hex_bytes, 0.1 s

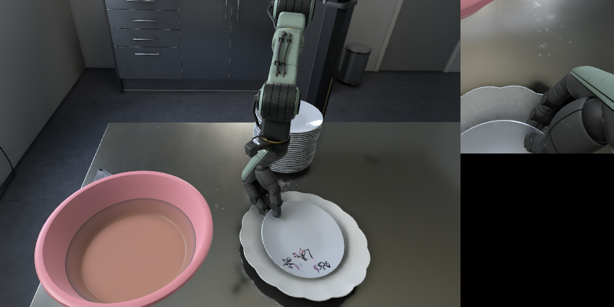R 124 544 475, 42 78 -47, -52 63 58, 0, tips 22 49 147, 29 68 150, 5 67 150, -16 65 145. Camera 592, 3 62 78, 100 -4 0

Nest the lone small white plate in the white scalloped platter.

8098007F8800800800FFF8008008007FD811802800800800800800800
